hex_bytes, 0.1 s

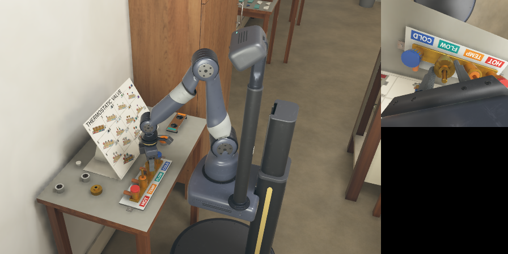R -144 1150 1287, 0 100 0, 27 0 -96, 47. Base. Camera 1218, 2 59 81, 100 -3 0

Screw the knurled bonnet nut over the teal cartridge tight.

800800800800800800A93800800800
